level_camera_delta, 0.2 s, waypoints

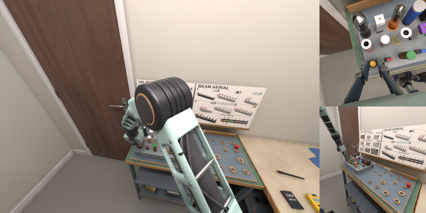R -138 622 471, 6 95 31, 98 0 -18, 26. Base. Camera 713, 0 55 84, 100 0 0

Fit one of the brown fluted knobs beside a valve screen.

R501499500500500500490 B500500500
